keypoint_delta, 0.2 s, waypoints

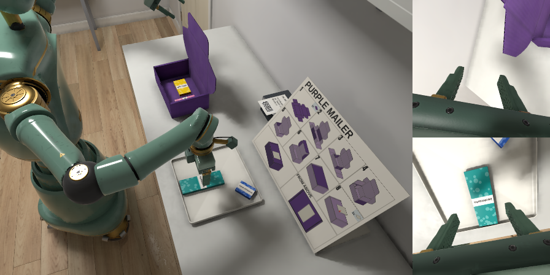R -12 741 458, 0 100 2, 29 2 -96, 81. L -118 579 1119, 78 63 3, -60 76 -24, 60. Base. Camera 828, 0 79 62, 100 0 0

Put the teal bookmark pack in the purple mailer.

R500508499502499500501499500 L500500500 B500500500
